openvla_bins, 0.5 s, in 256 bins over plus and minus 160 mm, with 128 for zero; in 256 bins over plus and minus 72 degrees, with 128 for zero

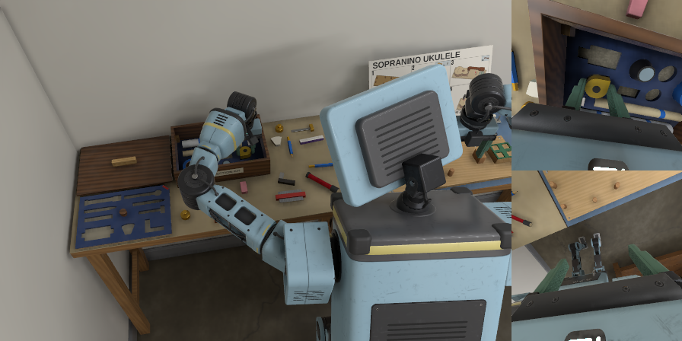R 528 -44 1175, 3 62 79, 100 -4 0, 110. L -36 -68 1514, 3 62 79, -99 15 -8, 39. Base. Camera 1183, -3 -62 -79

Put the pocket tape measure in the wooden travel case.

128 128 128 128 128 128 255 129 132 133 128 128 128 79 128 128 128
